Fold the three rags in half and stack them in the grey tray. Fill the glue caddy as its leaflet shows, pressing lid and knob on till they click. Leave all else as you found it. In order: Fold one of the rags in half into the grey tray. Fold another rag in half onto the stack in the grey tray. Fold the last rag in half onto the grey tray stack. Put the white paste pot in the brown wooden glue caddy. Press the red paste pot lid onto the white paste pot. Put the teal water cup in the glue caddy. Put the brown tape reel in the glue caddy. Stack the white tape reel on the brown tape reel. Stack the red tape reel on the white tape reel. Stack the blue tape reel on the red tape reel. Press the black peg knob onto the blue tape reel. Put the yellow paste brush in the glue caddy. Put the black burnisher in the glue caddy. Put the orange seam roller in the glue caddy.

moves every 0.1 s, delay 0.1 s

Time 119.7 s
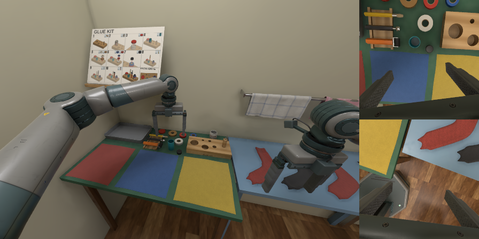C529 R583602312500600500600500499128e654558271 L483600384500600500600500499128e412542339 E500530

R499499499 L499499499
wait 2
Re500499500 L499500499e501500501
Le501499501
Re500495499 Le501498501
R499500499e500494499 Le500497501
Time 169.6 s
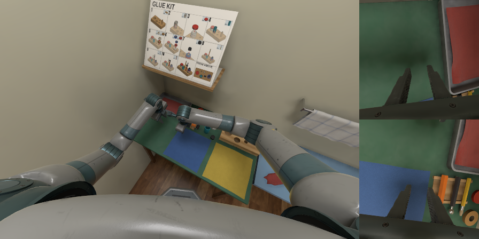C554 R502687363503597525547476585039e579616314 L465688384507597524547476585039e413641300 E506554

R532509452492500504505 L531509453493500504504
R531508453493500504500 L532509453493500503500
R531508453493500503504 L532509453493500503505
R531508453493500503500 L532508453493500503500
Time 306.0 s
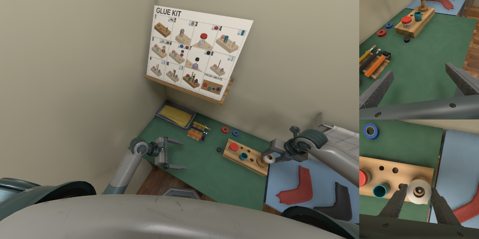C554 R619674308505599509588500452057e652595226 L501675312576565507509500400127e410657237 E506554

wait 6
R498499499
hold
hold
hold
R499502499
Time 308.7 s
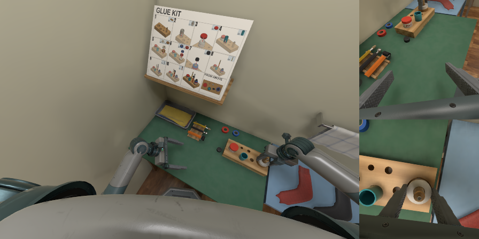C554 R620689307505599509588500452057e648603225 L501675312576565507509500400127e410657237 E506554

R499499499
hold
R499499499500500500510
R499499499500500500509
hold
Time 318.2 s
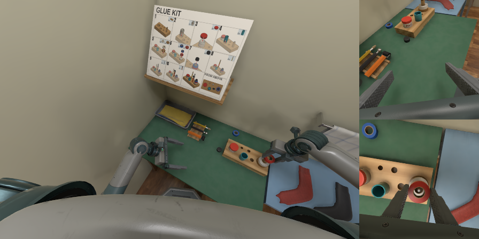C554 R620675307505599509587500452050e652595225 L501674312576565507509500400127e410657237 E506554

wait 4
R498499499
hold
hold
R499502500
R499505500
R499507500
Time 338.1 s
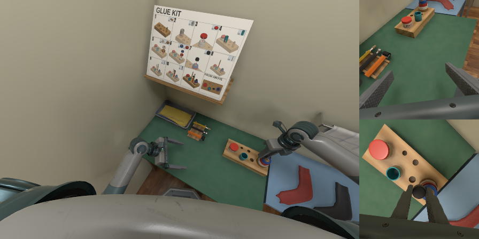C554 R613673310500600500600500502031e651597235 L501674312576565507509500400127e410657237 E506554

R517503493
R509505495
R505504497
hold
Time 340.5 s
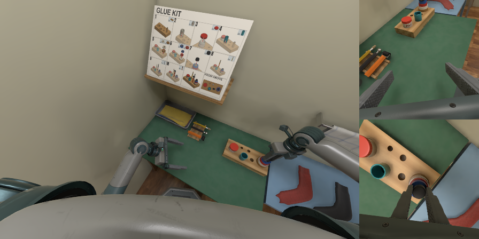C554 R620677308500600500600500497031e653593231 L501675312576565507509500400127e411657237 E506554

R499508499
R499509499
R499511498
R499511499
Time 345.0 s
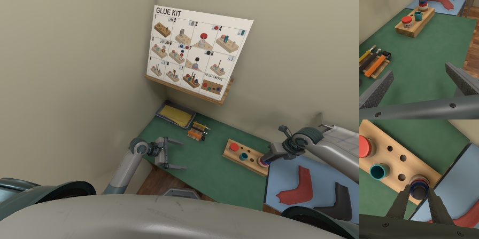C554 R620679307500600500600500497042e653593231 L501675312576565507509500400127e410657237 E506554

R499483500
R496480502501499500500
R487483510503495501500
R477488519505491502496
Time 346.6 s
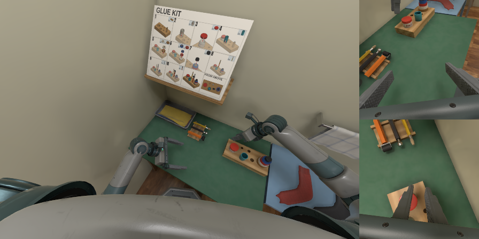C554 R579675342480594528584501554028e638616251 L501675312576565507509500400127e410657237 E506554

R458513536507484506500
R458515536507484506500
R458515536506484506500
R458514536506484506500
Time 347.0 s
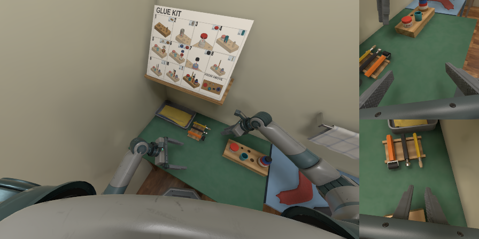C554 R565680354468590530571502570028e630623261 L501675312576565507509500400127e410657236 E506554

R459515535506485506500
R460515535506485506500
R463515531505487505500
R467515526505489504500
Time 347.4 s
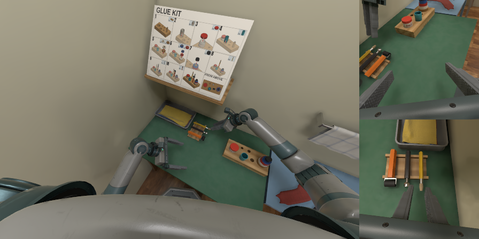C554 R551685367456585529557501582028e620627272 L501675312576565507509500400127e411657236 E506554

R475516518
R482516511502497501500
R489514506
R492511503
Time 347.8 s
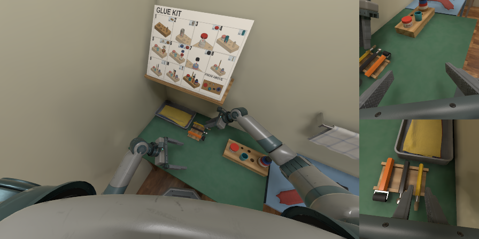C554 R542691375450582527548500588028e611630279 L501675312576565507509500400127e411657236 E506554

hold
hold
hold
hold
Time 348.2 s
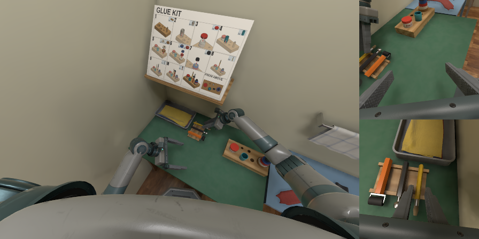C554 R540694376450582528548500588028e609631280 L501675312576565507509500400127e411657236 E506554

R497502500
R495506501
R493509502
R493509503
R494509503
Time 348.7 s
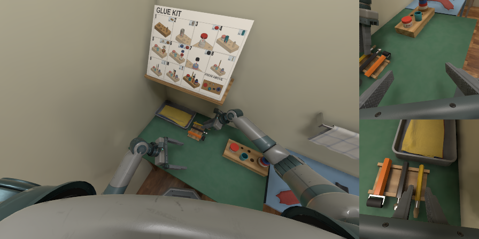C554 R538696376450582527548500588028e607632281 L501675312576565507509500400127e411657236 E506554

R494508502
R495506501
hold
hold
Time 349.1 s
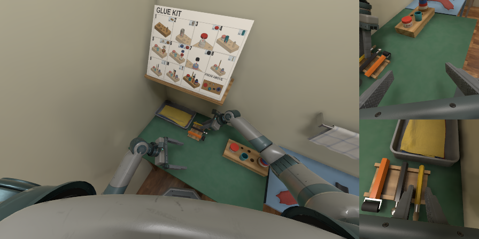C554 R537699377450582527548500588028e605633282 L501675312576565507509500400127e411657236 E506554

hold
hold
hold
R501499499
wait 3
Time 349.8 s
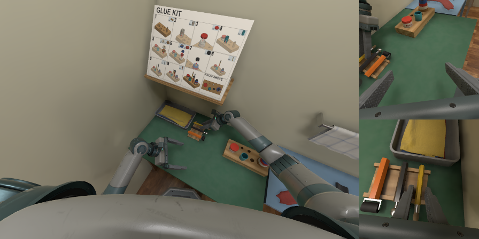C554 R536699377450582528548500588028e604633282 L501675312576565507509500400127e411657236 E506554

R500499500500500501494
hold
hold
R500499499500500500494
hold
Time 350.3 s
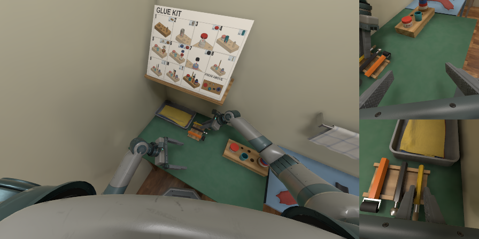C554 R537699378449582527548500588022e604633282 L501675312576565507509500400127e411657236 E506554

R500499499500500499494
hold
R499499499500500500496
hold
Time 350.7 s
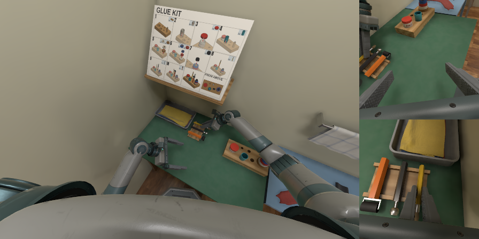C554 R537699378450582527548500588013e605633282 L501675312576565507509500400127e411657236 E506554

R499499499500500500496
R500499499500500500504
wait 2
R500495499
R501491498
R502485498
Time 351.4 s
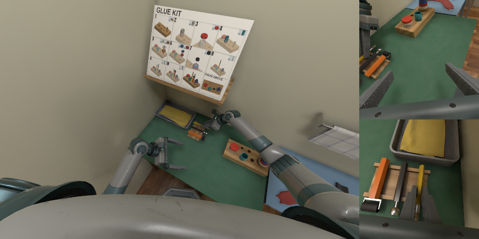C554 R537699377449582527548500588013e605633282 L501675312576565507509500400127e411657236 E506554

R503481497
R505479496501498498500
R507478494502496495500
R512479491503492490500
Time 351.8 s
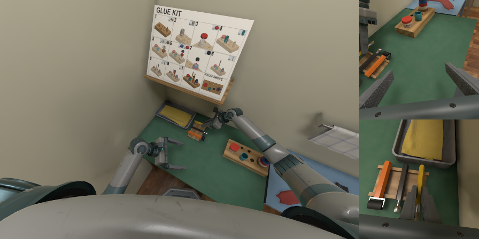C554 R538694377450582528548500588013e607631281 L501675312576565507509500400127e411657236 E506554

R516479489504490486500
R519480488505488484500
R519481487505487483500
R519480487505487483500
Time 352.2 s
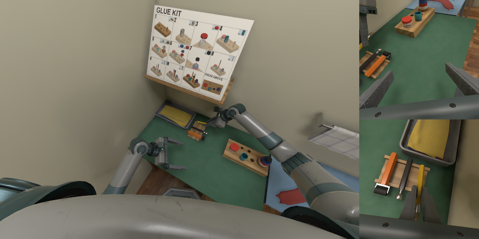C554 R543687373459587527538490592013e613627282 L501675312576565507509500400127e411657236 E506554

R519480486505487482500
R520480487505487482500
R520481487505487482500
R520483487504487483500
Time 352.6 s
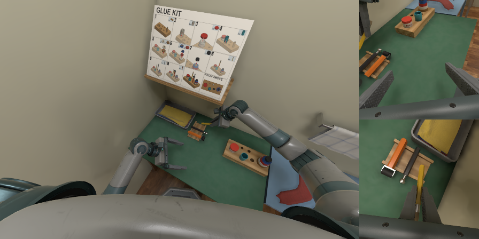C554 R550680369476593527517476596013e618621283 L501675312576565507509500400127e411657236 E506554

R520485486504487483500
R520489485505487483500
R521491485505487482500
R521492485505488482500
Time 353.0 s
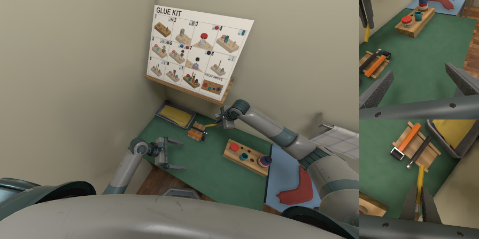C554 R557675365489595530499470595013e623616284 L501675312576565507509500400127e411657236 E506554

R521492486505488482500
R521492486505488482500
R520492485505487483500
R520491485505487483500
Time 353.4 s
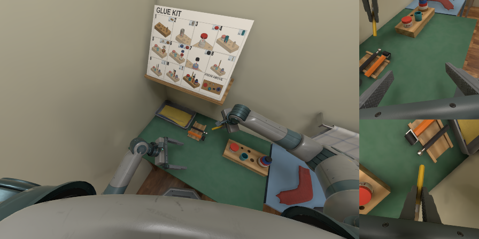C554 R565673360506593536476466591013e627613283 L501675312576565507509500400127e411657236 E506554

R520491485505487483500
R520491486505487482500
R520491486505487482500
R520490486505487482500
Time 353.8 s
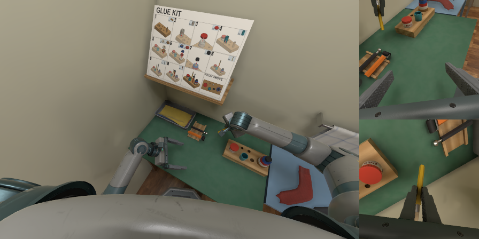C554 R572670355519588543455468584013e630610280 L501675312576565507509500400127e410657236 E506554

R520490486505488482500
R520492484506488483500
R522495482506488482500
R524499479505487482500
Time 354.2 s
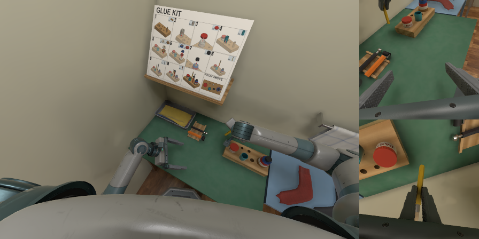C554 R579667350529580552437475574013e634607277 L501675312576565507509500400127e411657236 E506554

R526500478505487482500
R526501477505487483500
R526501477505488483500
R525501477505488483500
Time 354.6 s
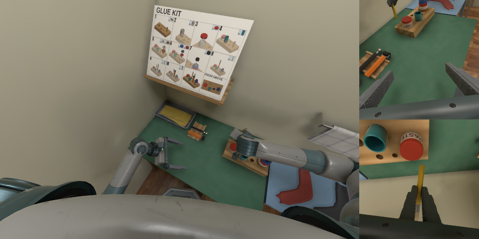C554 R588667343536570562423485562013e639605270 L501675312576565507509500400127e410657236 E506554

R523502477505488483500
R518504479504490486500
R514506482503493490500
R509509486
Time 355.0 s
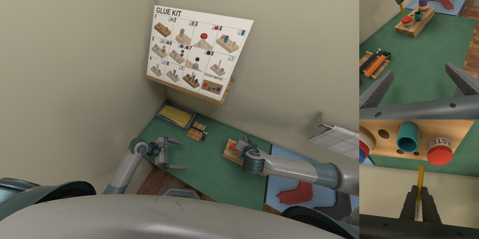C554 R595668336539560570414497551013e644602261 L501675312576565507509500400127e410657237 E506554

R505511490
R502512493
R501511496
R500509497
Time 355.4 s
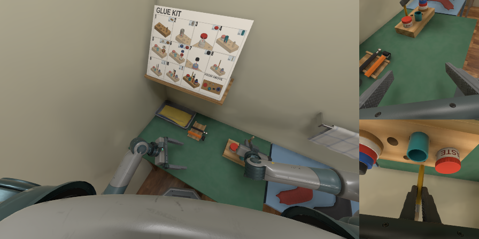C554 R598673332540557572413500549013e645603257 L501675312576565507509500400127e410657237 E506554

R499506498
hold
R499501499
hold
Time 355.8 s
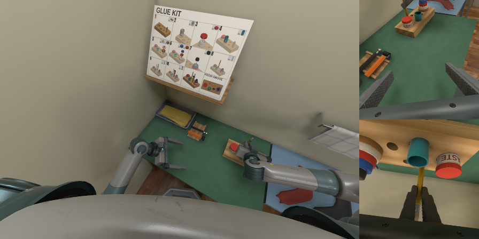C554 R598675332540558572413500549013e645604257 L501675312576565507509500400127e410657237 E506554

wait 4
R498498500
hold
hold
hold
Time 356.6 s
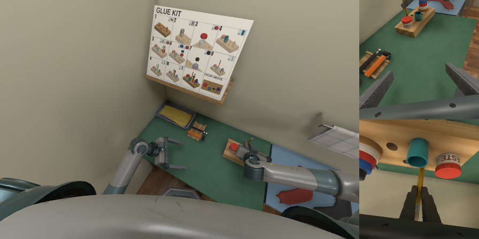C554 R598675332540558572413500549013e644604257 L501675312576565507509500400127e410657237 E506554

R499499499
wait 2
R499501499
R499502499
R498503499
R499503500
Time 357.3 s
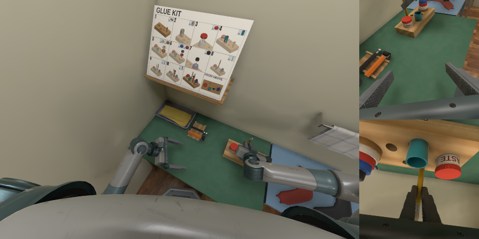C554 R598676332540558572413500549013e644604257 L501675312576565507509500400127e410657237 E506554

R499503500
R499504499
R499504499
R499503499
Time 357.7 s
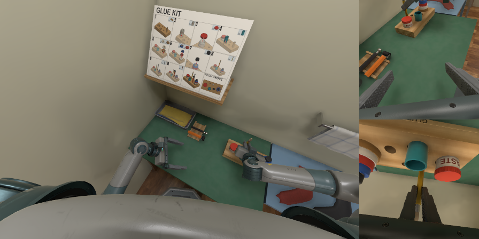C554 R597677332540558572413500549013e644605257 L501675312576565507509500400127e410657237 E506554

hold
R499500499
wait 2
R499502499
R499505499
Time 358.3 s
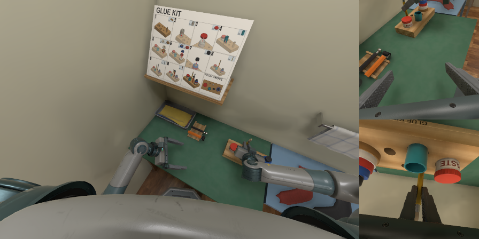C554 R597678332540558572413500549013e643606257 L501675312576565507509500400127e410657237 E506554

R499508499
R499508499
R499508499
R499508499
